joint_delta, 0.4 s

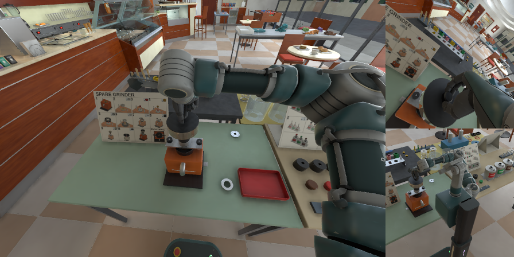R joints 105 19 -85 111 70 -95 90, 482 78 330, 0 0 -100, 100 1 0, 21, tips 15 28 124, 24 64 125, 6 64 125, -10 40 63, -21 39 57. Torso joints 693. Base. Head 6 46. Camera 134 6 636, 69 7 -72, 10 -99 0

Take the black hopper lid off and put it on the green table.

R542487522473546484485485t502515496i499492498m500494498r500500495l501500497
